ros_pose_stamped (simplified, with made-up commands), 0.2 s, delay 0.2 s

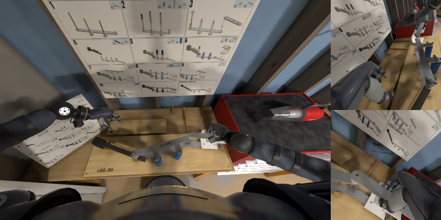R 374 -274 172, 4 9 -100, 100 -4 3, 29, tips 16 24 124, 21 68 126, 4 67 125, -13 67 122, -27 65 110. L 424 260 251, -16 -20 -97, -71 71 -3, 26, tips 15 -18 125, 15 -75 126, 6 -44 74, -10 -41 66, -21 -39 60. Base. Camera 124 -3 776, 59 -3 -81, -4 -100 0
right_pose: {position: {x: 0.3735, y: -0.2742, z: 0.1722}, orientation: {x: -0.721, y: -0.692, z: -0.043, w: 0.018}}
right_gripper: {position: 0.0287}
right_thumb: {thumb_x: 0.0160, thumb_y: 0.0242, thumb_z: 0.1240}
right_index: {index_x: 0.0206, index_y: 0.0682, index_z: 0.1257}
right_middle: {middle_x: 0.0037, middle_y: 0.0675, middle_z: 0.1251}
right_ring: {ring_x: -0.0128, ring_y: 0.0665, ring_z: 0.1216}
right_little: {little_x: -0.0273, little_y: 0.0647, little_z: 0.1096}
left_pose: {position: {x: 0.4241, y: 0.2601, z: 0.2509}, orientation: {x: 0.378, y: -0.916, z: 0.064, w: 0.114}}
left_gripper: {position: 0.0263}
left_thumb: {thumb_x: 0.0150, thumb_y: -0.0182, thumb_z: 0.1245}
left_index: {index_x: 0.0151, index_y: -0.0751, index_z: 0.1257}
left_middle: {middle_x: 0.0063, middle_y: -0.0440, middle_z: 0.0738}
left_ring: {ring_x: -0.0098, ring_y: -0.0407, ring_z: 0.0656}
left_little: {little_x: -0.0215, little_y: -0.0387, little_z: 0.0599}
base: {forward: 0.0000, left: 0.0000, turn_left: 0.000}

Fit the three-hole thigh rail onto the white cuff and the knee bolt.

right_pose: {position: {x: 0.3750, y: -0.2744, z: 0.1645}, orientation: {x: -0.720, y: -0.692, z: -0.042, w: 0.018}}
right_gripper: {position: 0.0139}
right_thumb: {thumb_x: 0.0159, thumb_y: 0.0446, thumb_z: 0.1182}
right_index: {index_x: 0.0203, index_y: 0.0584, index_z: 0.1225}
right_middle: {middle_x: 0.0045, middle_y: 0.0621, middle_z: 0.1231}
right_ring: {ring_x: -0.0125, ring_y: 0.0630, ring_z: 0.1206}
right_little: {little_x: -0.0272, little_y: 0.0648, little_z: 0.1096}
left_pose: {position: {x: 0.4239, y: 0.2600, z: 0.2509}, orientation: {x: 0.378, y: -0.916, z: 0.064, w: 0.114}}
left_gripper: {position: 0.0264}
left_thumb: {thumb_x: 0.0151, thumb_y: -0.0186, thumb_z: 0.1245}
left_index: {index_x: 0.0150, index_y: -0.0741, index_z: 0.1256}
left_middle: {middle_x: 0.0061, middle_y: -0.0440, middle_z: 0.0732}
left_ring: {ring_x: -0.0099, ring_y: -0.0404, ring_z: 0.0649}
left_little: {little_x: -0.0213, little_y: -0.0387, little_z: 0.0600}
